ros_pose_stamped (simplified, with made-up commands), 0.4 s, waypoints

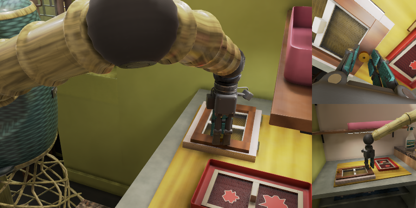R 707 -141 69, 1 0 -100, -12 -99 0, 36. Camera 456 -902 564, 7 89 -45, 100 -7 0
pose: {position: {x: 0.7066, y: -0.1413, z: 0.0690}, orientation: {x: -0.998, y: 0.061, z: -0.003, w: 0.002}}
gripper: {position: 0.0362}

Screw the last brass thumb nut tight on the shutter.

pose: {position: {x: 0.7070, y: -0.1419, z: 0.0689}, orientation: {x: -0.938, y: -0.347, z: -0.002, w: 0.001}}
